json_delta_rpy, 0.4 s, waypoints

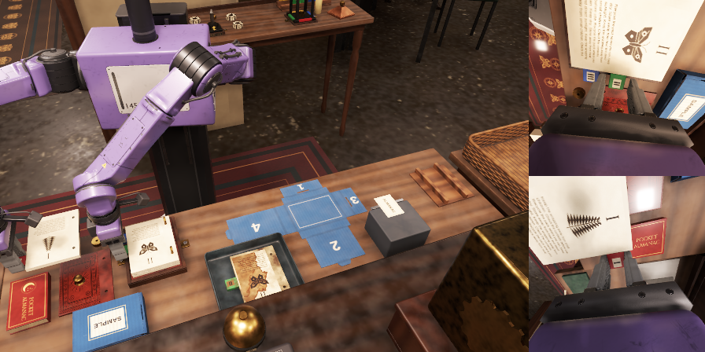R 538 -282 108, 0 0 -100, 96 27 0, 27. L 480 -75 58, 0 0 -100, 97 26 0, 40. Base. Camera 1093 243 869, -72 5 -69, 7 100 0

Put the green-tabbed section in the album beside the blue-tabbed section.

{"right": {"position": {"x": -0.4, "y": 4.7, "z": 0.9}, "rotation": {"roll": 0.4, "pitch": 0.0, "yaw": -0.2}, "grip": 0.00}, "left": {"position": {"x": -6.6, "y": 44.8, "z": 75.8}, "rotation": {"roll": 0.0, "pitch": 0.1, "yaw": 0.1}}, "base": {"forward": -0.1, "left": 0.0, "turn_left": 0.0}}
